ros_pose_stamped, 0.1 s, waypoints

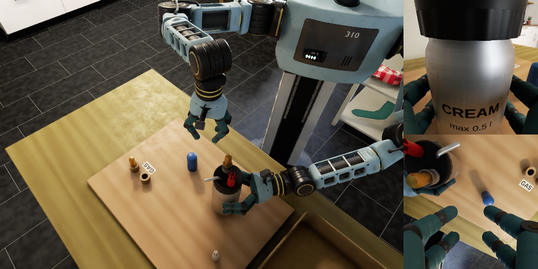R 487 -273 252, 0 0 -100, 8 -100 0, 30, tips 19 -23 131, 19 23 131, -19 23 131, -19 -23 131. L 553 -198 78, 42 -90 -10, -91 -42 1, 70, tips 18 42 131, 19 -44 131, -19 -45 131, -19 42 131. Base. Camera 913 -150 793, -59 -19 -78, -31 95 0
right_pose: {position: {x: 0.4870, y: -0.2728, z: 0.2521}, orientation: {x: 0.999, y: 0.039, z: 0.001, w: 0.002}}
right_gripper: {position: 0.0302}
right_thumb: {thumb_x: 0.0187, thumb_y: -0.0231, thumb_z: 0.1308}
right_index: {index_x: 0.0186, index_y: 0.0233, index_z: 0.1313}
right_middle: {middle_x: -0.0186, middle_y: 0.0225, middle_z: 0.1312}
right_ring: {ring_x: -0.0186, ring_y: -0.0227, ring_z: 0.1312}
left_pose: {position: {x: 0.5531, y: -0.1979, z: 0.0785}, orientation: {x: 0.628, y: -0.397, z: 0.564, w: 0.361}}
left_gripper: {position: 0.0699}
left_thumb: {thumb_x: 0.0182, thumb_y: 0.0419, thumb_z: 0.1308}
left_index: {index_x: 0.0186, index_y: -0.0442, index_z: 0.1309}
left_middle: {middle_x: -0.0186, middle_y: -0.0449, middle_z: 0.1311}
left_ring: {ring_x: -0.0186, ring_y: 0.0425, ring_z: 0.1305}
base: {forward: 0.0000, left: 0.0000, turn_left: 0.000}

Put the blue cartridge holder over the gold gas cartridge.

right_pose: {position: {x: 0.4775, y: -0.2955, z: 0.2084}, orientation: {x: 0.991, y: 0.135, z: 0.000, w: 0.003}}
right_gripper: {position: 0.0315}
right_thumb: {thumb_x: 0.0187, thumb_y: -0.0237, thumb_z: 0.1308}
right_index: {index_x: 0.0186, index_y: 0.0242, index_z: 0.1312}
right_middle: {middle_x: -0.0186, middle_y: 0.0221, middle_z: 0.1312}
right_ring: {ring_x: -0.0186, ring_y: -0.0223, ring_z: 0.1312}
left_pose: {position: {x: 0.5535, y: -0.1974, z: 0.0784}, orientation: {x: 0.630, y: -0.396, z: 0.565, w: 0.357}}
left_gripper: {position: 0.0554}
left_thumb: {thumb_x: 0.0186, thumb_y: 0.0145, thumb_z: 0.1258}
left_index: {index_x: 0.0196, index_y: -0.0002, index_z: 0.1199}
left_middle: {middle_x: -0.0176, middle_y: -0.0019, middle_z: 0.1211}
left_ring: {ring_x: -0.0176, ring_y: 0.0005, ring_z: 0.1185}
base: {forward: 0.0005, left: 0.0006, turn_left: 0.000}
